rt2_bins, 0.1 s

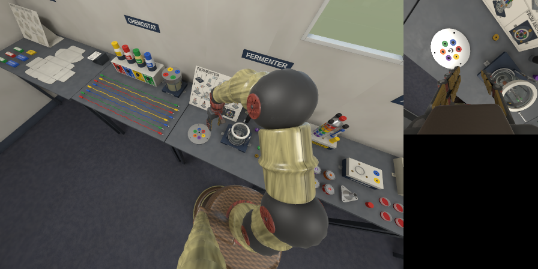R 475 321 945, 0 -1 -100, 73 -69 1, 57. Base. Camera 33 220 1721, 40 17 -90, 40 -92 0

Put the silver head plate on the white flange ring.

0 125 141 117 128 128 147 173 128 128 128
